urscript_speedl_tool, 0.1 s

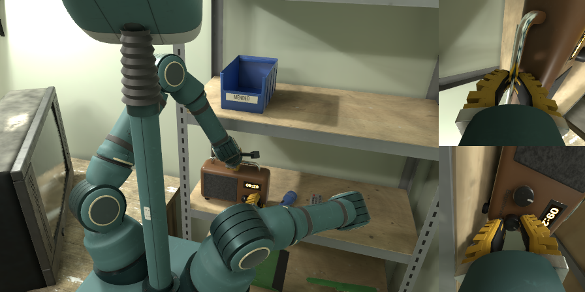R 149 817 1048, 28 0 96, -47 -87 14, 23. L 69 694 1137, 22 67 71, -20 75 -64, 7. Camera 875, 1 49 87, 100 -1 0

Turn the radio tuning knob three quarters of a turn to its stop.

speedl(in_tool([0.009, -0.015, 0.007, -0.01, -0.03, 2.07]), a=5) # right
rq_move(212) # right
speedl(in_tool([0.002, 0.000, 0.000, 0.00, 0.00, 0.00]), a=5) # left
rq_move(250) # left
